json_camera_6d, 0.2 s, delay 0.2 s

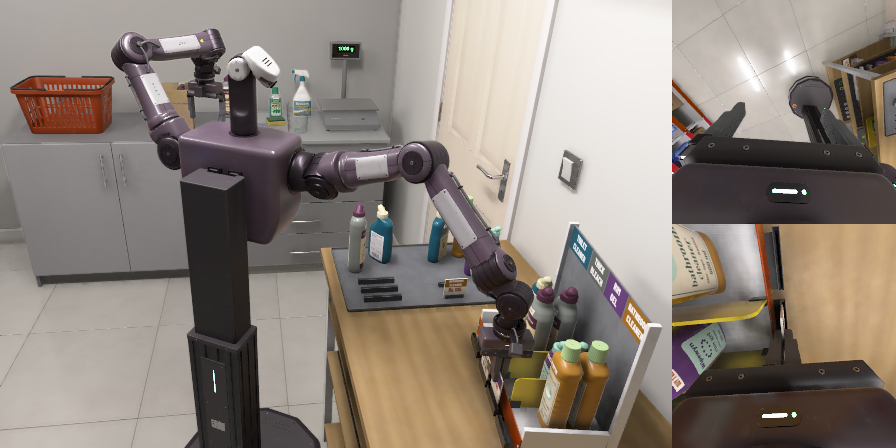R 370 346 1248, -4 89 45, -100 -5 2, 3. L -446 -373 1901, -3 89 45, 93 19 -31, 110. Base. Camera 959, 3 -89 -45
{"right": {"position": [0.370, 0.346, 1.248], "rotation": [-0.037, 0.449, -0.893, -0.999, -0.048, 0.017], "gripper": 0.003}, "left": {"position": [-0.446, -0.373, 1.901], "rotation": [0.366, -0.409, 0.836, 0.930, 0.194, -0.312], "gripper": 0.110}, "base": [0.000, 0.000, 0.000]}

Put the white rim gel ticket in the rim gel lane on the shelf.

{"right": {"position": [0.370, 0.351, 1.249], "rotation": [-0.028, 0.457, -0.889, -0.999, -0.044, 0.009], "gripper": 0.000}, "left": {"position": [-0.446, -0.373, 1.900], "rotation": [0.366, -0.410, 0.835, 0.930, 0.194, -0.312], "gripper": 0.110}, "base": [0.000, 0.000, 0.000]}
